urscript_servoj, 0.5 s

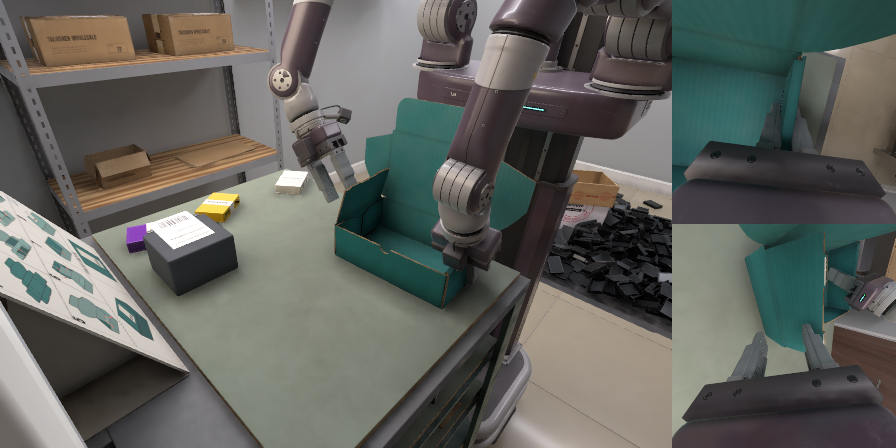R joints 11 40 35 81 50 47 -59, 450 -140 131, -4 58 -81, -7 81 58, 50. L joints -10 68 8 87 9 42 6, 383 107 34, -43 -3 -90, -6 100 0, 13. Torso joints 855. Base. Camera 925 315 449, -61 -60 -51, -70 71 1
servoj([0.2000, 0.6952, 0.6175, 1.4119, 0.8702, 0.8234, -1.0268]) # right
rq_move(120) # right
servoj([-0.1788, 1.1820, 0.1369, 1.5199, 0.1523, 0.7403, 0.1058]) # left
rq_move(219) # left
set_torso([0.855])
set_base([0.000, 0.000, 0.0000])

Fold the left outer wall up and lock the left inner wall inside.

servoj([-0.0357, 0.7521, 0.5933, 1.4473, 0.7601, 0.5116, -0.7254]) # right
rq_move(119) # right
servoj([-0.1802, 1.1873, 0.1351, 1.5144, 0.1484, 0.7488, 0.1026]) # left
rq_move(245) # left
set_base([0.000, 0.000, -0.0003])
